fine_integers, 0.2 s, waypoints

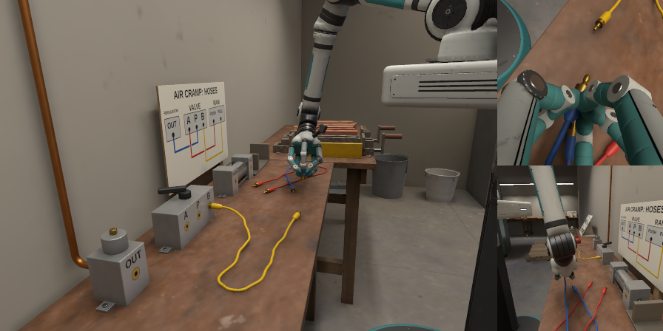R 441 6 80, -27 67 -68, 96 16 -23, 6, tips 0 -10 139, 6 -2 137, 5 7 138, -4 13 141, -11 -11 141. Base. Camera -12 891 380, 58 -77 -27, -80 -60 -4
44102,566,7957,-16151,-17287,-4288,582,0,-1025,13852,591,-246,13679,467,730,13799,-397,1324,14090,-1122,-1114,14072,0,0,0

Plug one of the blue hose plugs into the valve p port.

44953,6911,7911,-18482,-15117,-5599,989,0,465,12726,-1593,535,11735,-1023,-1379,11570,1104,-1489,11358,1577,866,11345,41,9,-5
